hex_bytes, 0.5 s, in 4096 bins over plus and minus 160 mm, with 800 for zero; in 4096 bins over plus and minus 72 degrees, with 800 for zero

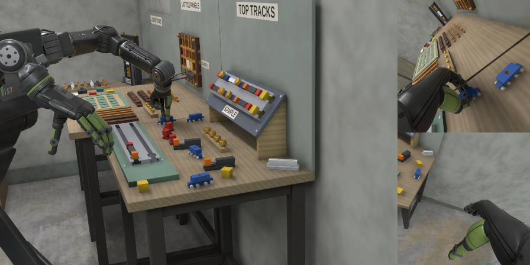R -262 311 1003, 0 100 1, 100 0 -6, 96, tips 15 -12 123, 21 106 124, 4 106 125, -13 107 122, -28 104 102. L -153 486 1918, 0 100 2, 23 2 -97, 16, tips 15 -31 124, 24 -62 125, 6 -62 125, -10 -40 65, -21 -39 59. Base. Camera 516, -2 28 96, 100 6 0

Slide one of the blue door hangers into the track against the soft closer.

8067FD7FC80080080000080080080080080080080080080080080080080080080079692F5CE7FF80088AFFF8077C57E47F582E7F57FF8317F18028017C780A7FB7DD800800800
